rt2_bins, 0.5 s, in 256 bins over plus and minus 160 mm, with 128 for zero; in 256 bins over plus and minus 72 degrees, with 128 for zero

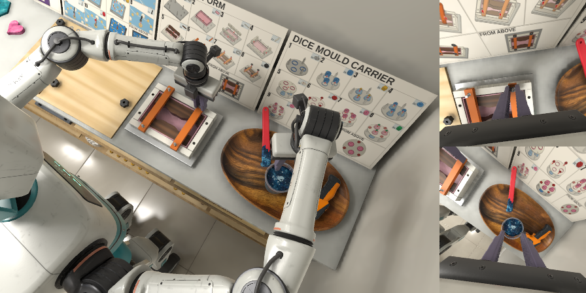R 515 -363 212, 0 0 -100, 63 -78 0, 45. L 548 -23 75, 0 0 -100, 18 -98 0, 14. Base. Camera 239 -361 962, 25 21 -94, 64 -77 0

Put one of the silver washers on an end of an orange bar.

0 128 128 128 128 128 128 166 128 128 128 128 128 128 196 128 128 128
